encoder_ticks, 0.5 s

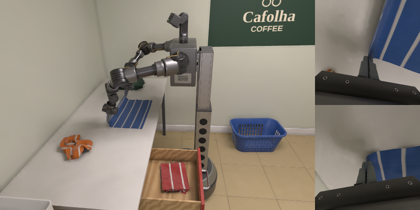R joints 86 25 -122 87 -47 -19 61, 602 -228 861, 32 0 -95, -95 0 -32, 2. L joints 87 25 -123 85 -46 -16 -121, 614 233 865, 31 0 -95, -95 0 -31, 2. Torso joints 823. Base. Camera -4 1602 1723, 14 -88 -46, -99 -14 -4
3024,2338,662,3042,1511,1836,2737,2,3035,2333,648,3016,1522,1864,676,2,823,0,0,2048

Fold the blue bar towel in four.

3058,2380,656,3211,1468,1754,2834,0,3073,2384,654,3210,1463,1769,783,1,823,0,0,2048
